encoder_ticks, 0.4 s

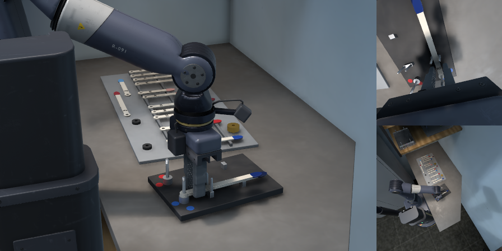R joints 111 5 110 0 65 -28, -44 -275 822, 0 0 -100, -99 -13 0, 21. Torso joints 293. Base. Camera -954 25 1402, 86 -27 -43, -31 -95 -1
3306,2104,3298,2047,2789,1727,21,293,0,0,2048

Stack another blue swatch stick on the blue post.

3307,2091,3281,2047,2819,1727,21,293,0,0,2048
